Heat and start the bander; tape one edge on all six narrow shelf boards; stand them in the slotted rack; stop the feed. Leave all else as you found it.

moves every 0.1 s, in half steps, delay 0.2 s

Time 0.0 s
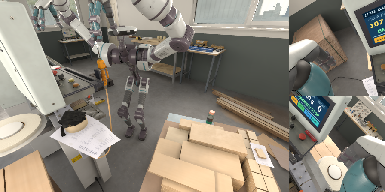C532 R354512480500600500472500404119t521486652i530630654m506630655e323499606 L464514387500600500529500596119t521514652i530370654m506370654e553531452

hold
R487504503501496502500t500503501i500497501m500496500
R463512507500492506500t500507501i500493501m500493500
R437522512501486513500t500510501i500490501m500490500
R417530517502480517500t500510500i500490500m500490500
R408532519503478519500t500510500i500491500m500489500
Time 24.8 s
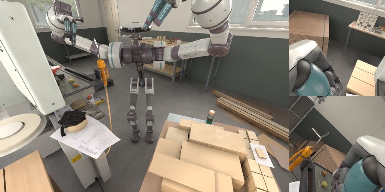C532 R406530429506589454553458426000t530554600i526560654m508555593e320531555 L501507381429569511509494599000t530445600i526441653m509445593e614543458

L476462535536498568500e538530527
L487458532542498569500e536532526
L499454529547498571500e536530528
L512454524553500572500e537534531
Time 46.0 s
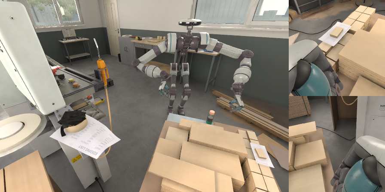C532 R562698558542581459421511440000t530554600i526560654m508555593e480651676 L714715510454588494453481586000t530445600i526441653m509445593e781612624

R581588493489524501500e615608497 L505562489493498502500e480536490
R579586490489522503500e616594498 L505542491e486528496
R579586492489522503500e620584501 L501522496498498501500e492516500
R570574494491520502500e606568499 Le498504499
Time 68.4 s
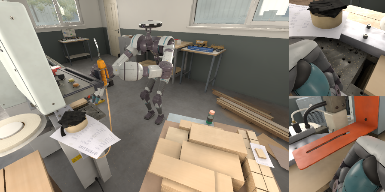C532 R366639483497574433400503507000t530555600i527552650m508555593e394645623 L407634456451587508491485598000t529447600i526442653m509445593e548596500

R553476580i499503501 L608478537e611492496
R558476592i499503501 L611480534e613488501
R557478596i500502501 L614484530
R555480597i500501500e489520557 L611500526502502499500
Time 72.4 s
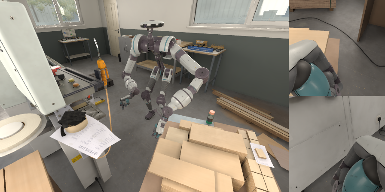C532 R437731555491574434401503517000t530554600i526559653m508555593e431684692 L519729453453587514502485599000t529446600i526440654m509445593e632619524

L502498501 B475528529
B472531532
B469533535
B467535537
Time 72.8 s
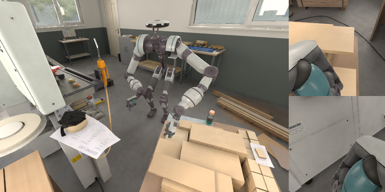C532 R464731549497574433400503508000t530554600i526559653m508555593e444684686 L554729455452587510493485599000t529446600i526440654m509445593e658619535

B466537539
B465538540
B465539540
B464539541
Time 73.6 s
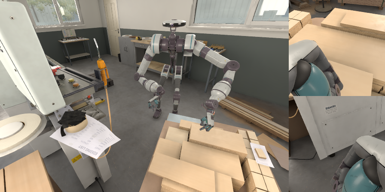C532 R529731546511574434401502487000t530554600i526559653m508555593e483684674 L638729473451587500472485595000t529446600i526440654m509445593e726619576

B469534536
B471532534
B473529530
B476527527
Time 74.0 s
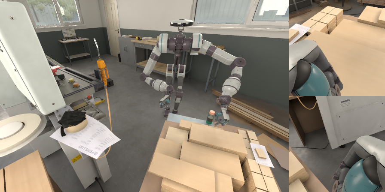C532 R562731549518574435403502476000t530554600i526559653m508555593e502684672 L678729489451587494462485591000t529446600i526440654m509445593e754619600

B479523524
B482520521
B486516517
B489512512
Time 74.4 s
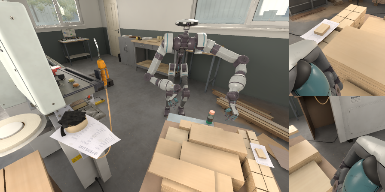C532 R585731554523574437405502469000t530554600i526559653m508555593e515684672 L705729502451587490455485588000t529446600i526440654m509445593e771619618

B493508508
hold
hold
hold
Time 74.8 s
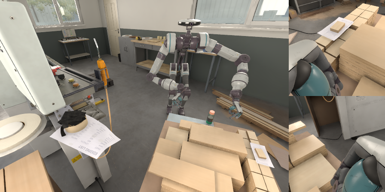C532 R595731556525574438406502466000t530554600i526559653m508555593e520684672 L717729509452587489452485586000t529446600i526440654m509445593e777619625

hold
hold
hold
hold
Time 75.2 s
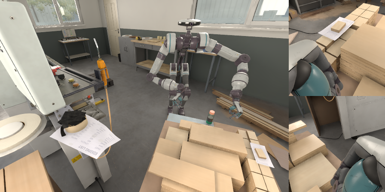C532 R594731556525574438406503466000t530554600i526559653m508555593e519684672 L716729508452587489452485586000t529446600i526440654m509445593e777619624

hold
hold
hold
R499518487500498500500 L493518488500498500500
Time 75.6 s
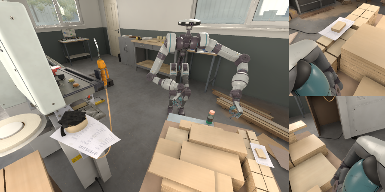C532 R594731556525574438406503465000t530554600i526559653m508555593e520684672 L716729509452587489452485586000t529446600i526440654m509445593e777619624

R495540472500496500500 L484538473500496500500
R490562458e512502478 L475560456
R490570452500500500500e518504472 L473570445
R489576447e525508467 L472578441498502499500
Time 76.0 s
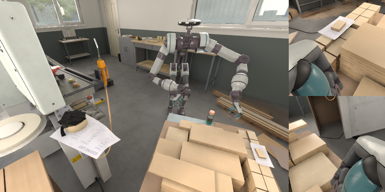C532 R594736553526574438407502464000t530554600i526559653m508555593e521685670 L714734505452587488451484586000t529446600i526440654m509445593e772625620

R489578449500502500500e531510469 L474580441
R490574454e531508471 L476576450
R493570465e531508477 L480570459501500498500
R496564476e529508483 L486564476
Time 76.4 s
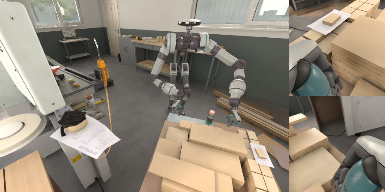C532 R592752542525574438406502465000t530554600i526559653m508555593e527686663 L709750493451587489452484586000t529446600i526440654m509445593e757635608

R501556488e528508487 L490556485
R503550495e523506490 L493552496498500499500
R507542498e523506492 L492544500
R514524495500502500500e523506492 L484528504
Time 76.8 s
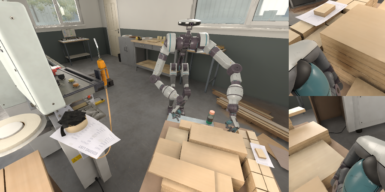C532 R591765538525574438406502465000t530554600i526559653m508555593e533688660 L706763488452587489452484586000t529446600i526440654m509445593e746641602

R525508492 L477510508
R529500491 L474500512
R524498494 L478500513i500501500
R528498495i500501500 L472502513
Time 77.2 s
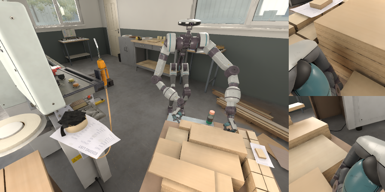C532 R595770536525574438406502466000t530554600i526560654m508555593e537689658 L703768490452587489452485586000t529446600i525438654m509445593e744645604

R531500494i500497499 L469504515i501506498
R533502494501498498500i501494498 L467506516i502512496
R533502494 L467508514i503518495
R529504493 L468510512i504523494
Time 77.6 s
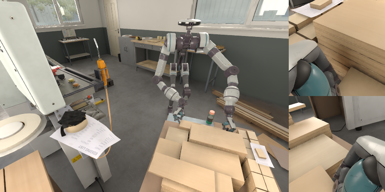C532 R597769536524574437406502467000t530555600i524568656m508555593e540690658 L701767491453587488451486586000t529445600i523425657m509445593e746647607

Li504526493
Ri503484495 Li505528492
Ri503482495 Li505529491
Ri503481494 Li505531490
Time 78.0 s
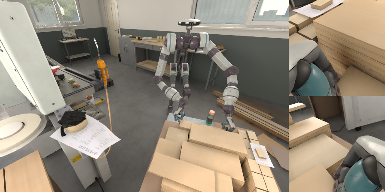C532 R598769536523575437405502467000t530555600i524570656m508555593e540690658 L701766492454588487450486585000t529445600i523423658m509445593e746647608

Ri504479493 Li506533489
R522492494i504477492 L470500511i506535488
R522476496i504475491e491496494 L474484512i506536487
R523452500i505473490e484494498 L476458512i506536487e531470502
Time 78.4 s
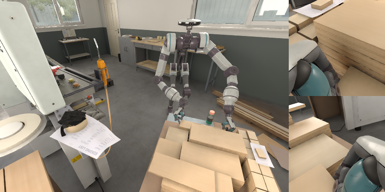C532 R598769537523575438405502467000t530555600i524571657m508555593e540690659 L701766492454588487450486585000t529445600i523425657m509445593e746647608

R526424503i505470489e479494503 L476430514i506534486e544458506
R528406505i502469489e478494504 L473412518i505533486e553450512
R532394502e479492501 L466404520i505531487e553448512
R525390498e476490496 L460396516i506531487e549446511
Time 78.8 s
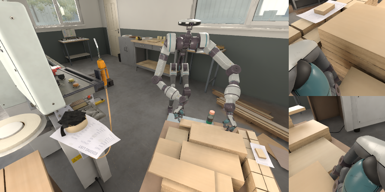C532 R597759538522575438405502468000t530555600i533572657m508555593e535689660 L703757493454588487450486585000t529445600i525433656m509445593e756640611

R518390494499492498500i500468487e471486492 L456396517503504505500i506532486e543450509
R491400487499488498500i500467487e453478490 L437406520503500505500i506533486e529464508
R461414477499484498500i503468487e430466490 L412418526501496504500i506534485e514482504
R434432468499480498500e413456493 L390438531500494506500i507534484e497502497
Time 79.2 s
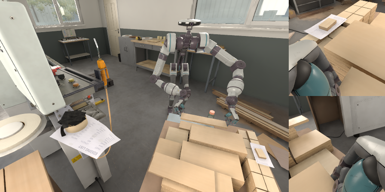C532 R597738539523575438405502467000t530555600i524571657m508555593e527686660 L702736495454588487449486585000t529445600i525434655m509445593e765630614

R427446464499480498500i508467486e408450494 L380454530500492506500e484516490
R437460466499482496500i508465485e421452495 L389470528501494504500i507533484
R457470474497484495500i509463485e441460497 L405478524501496504500i507534484
R486480484i509463484 L426486520
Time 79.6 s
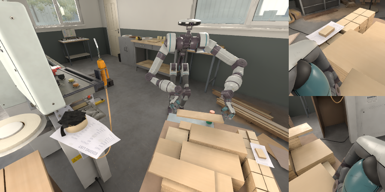C532 R579726534528576441409501460000t530555600i524571657m508555593e508676660 L688723500455588483442486580000t529445600i525436655m509445593e764630613

R510488492499490498500
Ri509464484 Li507534483
hold
Ri509464484 Li507535483
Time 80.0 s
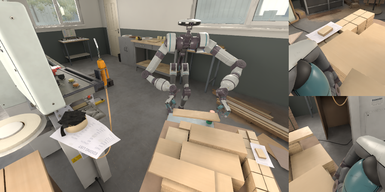C532 R571723532530575442410501455000t530555600i524567656m508555593e503672661 L682721501456588481439486578000t529445600i525436655m509445593e763631613

Ri510464483
Ri510464482
Li507533484
Ri510464482 Li507533483 B502497497
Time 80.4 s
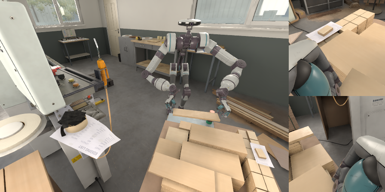C532 R571723532530575442410501455000t530555600i525564655m508555593e503672661 L682721501456588481439486578000t529445600i525437654m509445593e763631613

R535496495 Li507534483 B506493493
Ri510465482 Li507536481 B510488488
B514484484
B517480480
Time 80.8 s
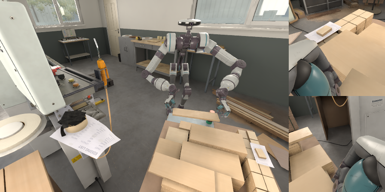C532 R567723532529575441410501456000t530554600i525561654m508555593e499672661 L678721499456588482440486579000t529445600i525436655m509445593e759631609

Ri510466482 B520476476
B522472473
Ri510466481 Li508538480 B524469470
B527467467
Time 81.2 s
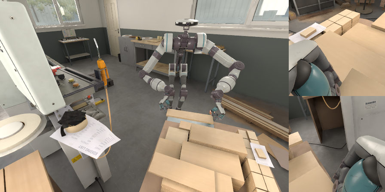C532 R547723529526575440408501462000t530554600i526561654m508555593e487672662 L657721490455588484445486582000t529445600i525436655m509445593e743631593

B529465465
Ri510466481 Li508538479 B530462463
B531460461
B532459460
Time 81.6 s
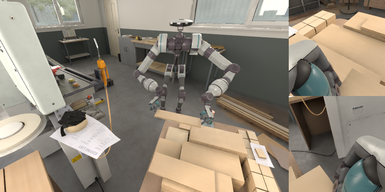C532 R516723527520575438404501471000t530554600i526561654m508555593e468672666 L621721478454588489453486587000t529445600i525436655m509445593e716631571

L457498520i508537480 B533459459
B533459459
B533459460
B533460461
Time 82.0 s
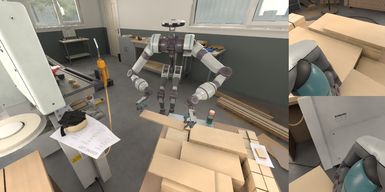C532 R478723529513575436402501482000t530554600i526561654m508555593e447672673 L577721468453588494463486592000t529445600i525436655m509445593e682631550

Li507537480 B532461462
B530462463
Li507537481 B528464465
B526467467
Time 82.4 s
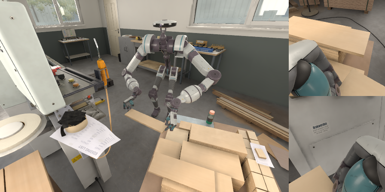C532 R442724535505575435400501493000t530554600i526561654m508555593e427672681 L533721463453588500474486596000t529445600i525435655m509445593e647631533

B524471470
B522474474
B519477477
Li508539480 B516481481
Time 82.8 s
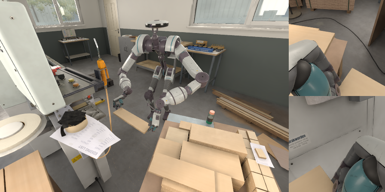C532 R410724544499575434400502503000t530554600i526561654m508555593e412672690 L494721463453588505484486598000t529445600i525434655m509445593e618631522

B512485485
B509489489
B506493493
hold
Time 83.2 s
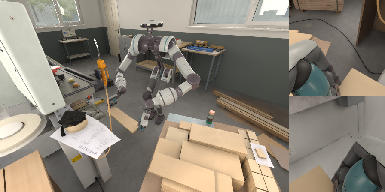C532 R397724549496575434400502508000t530554600i526561654m508555593e405672695 L477721465453588507488486598000t529445600i525434655m509445593e603631518

hold
hold
L469500531503506505500
hold
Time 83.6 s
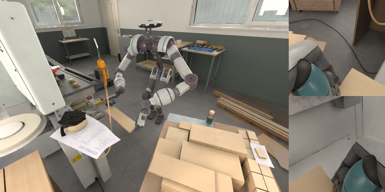C532 R395723550495575434400501509000t530554600i526561654m508555593e404672695 L474721465453588507489486598000t529445600i525434655m509445593e601631518

hold
L469500531
hold
hold
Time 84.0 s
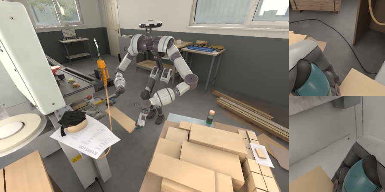C532 R395724550495575435400501509000t530554600i526561654m508555593e404672695 L474721465453588507488486598000t529445600i525434655m509445593e601631518

R527492478497496497500 L469496531
R527470478497498497500 L469472529503508505500
R525442478497500497500 L470444527503510505500
R525412478e487492480 L469414525
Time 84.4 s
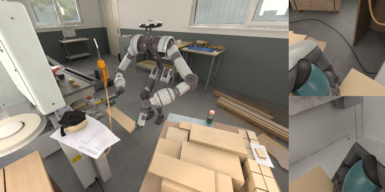C532 R395723550495575434400501509000t530554600i526561654m508555593e404672695 L474721465453588507488486598000t529445600i525434655m509445593e602630517

R523394477e477484477 L468398527
R521384477e474484474 L466388526
R523386477e477486471 L468388527e505456483
R523384477e478486465 L468388527e503456482
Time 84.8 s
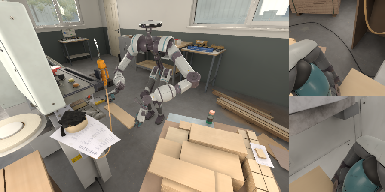C532 R394705549494575434401501511000t530554600i526561654m508555593e400668693 L473703465453588507490487599000t529445600i525435655m509445593e606622515

R523384477e477486461 L466386526e500458484
R522384479e478486457 L468388527e498462485
R520384478e480486451 L468386527e495464486
R521384477e480484445 L468386527e493464486
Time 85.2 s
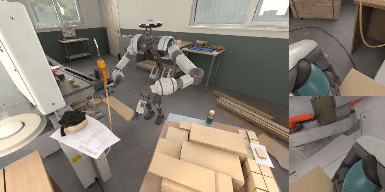C532 R394682549494575434401502511000t530554600i526561654m508555593e394664689 L473680464453588507490487599000t529445600i525434655m509445593e608613512

R521386477e481482441 L468386527e490464485
R521386477e480480437 L468386527e486464484
R516386477e479478432 L466388526e481466485
R511388474499492498500i510465480e477474430 L462388525e476468483
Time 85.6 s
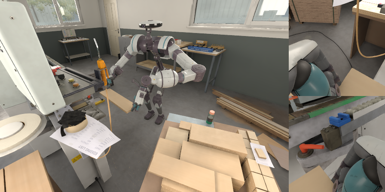C532 R393659548494575434401502511000t530554600i525561654m508555593e389659680 L472657463453588507490486599000t529445600i525434655m509445593e609604510

R502390468e477470430 L457392522503506503500e466470481
R486404453499492498500e477466430 L440404507e447476473
R469424438498492499500 L422426490503504503500e425482470
R450460423i510464480 L404460472
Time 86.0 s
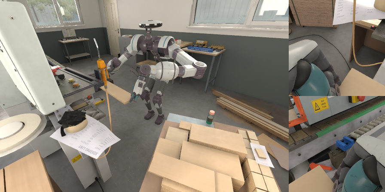C532 R390636546495575434401502511000t530555600i525563655m508555593e383652669 L470634462453588507489486598000t529445600i525434655m509445593e604597507

R441490412i509464481e496484451 L392490461
R438508407e499486456 L388506455
R440510407e502488453 L388508454
R441510410e503490449 L390510454
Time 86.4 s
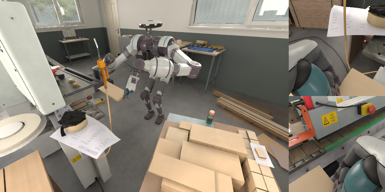C532 R373630531495575435401502510000t530555600i525564655m508555593e380647661 L453628449453588508488485598000t529445600i525435655m509445593e586597502

R442510408496494499500e504488447 L388512454
R440514407i509464480e507488444 L391514450
R442518408e509488442 L394516449i508539479
R450520416e510490447 L404518456
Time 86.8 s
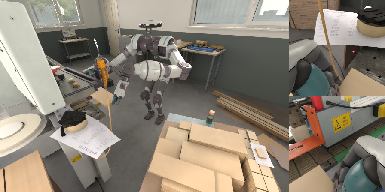C532 R358632518496575434400503510000t530555600i525562654m508555593e380643652 L439630435453588509489484598000t529445600i525435655m509445593e566597499

R462520426i509466481e509490451 L414518465
R477522440 L431518478
R489520456 L449518489i507536480
R495514480 L483510485
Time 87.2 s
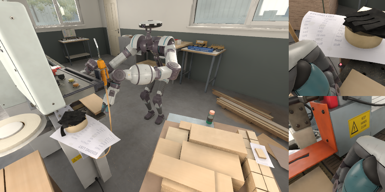C532 R343637505496575434400503509000t530555600i526558653m508555593e380641644 L424635421453588509489484598000t529445600i526439654m509445593e548597500

R494504498i508470483 L511496480
R495498503 L522472489
R497498505i508476484 L517450507i505525483
Rt500503499i506481488 L506458549t501498499i501506497e537486493
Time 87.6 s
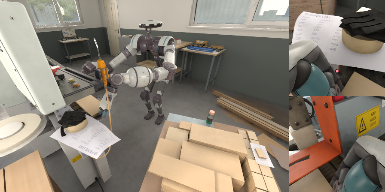C532 R340639504497575433400503507000t530552601i528547649m508555593e381641645 L425636416452587510491484598000t529448600i528455647m509445593e547597501

L495482590i499494504e545498495
R500500500t500502500i505486490 L484500614i498490505e542510499
Ri500503501 L479504617i498491503e527514501
Ri498509504 L471518615i499494502e512520503
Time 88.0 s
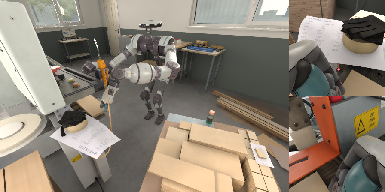C532 R340639504497574433400503507000t530551601i529545647m508555593e381641645 L426630429451587509491485598000t529449601i528448651m509445593e555596500

Ri498511505 L464524604i500498501e497518503
Rt500502499i499509504 L459534576t500498499i500498501e480518505
Ri499506502 L456536542t500498499i499498501e465516505
Ri499504502 L447526496e447506506
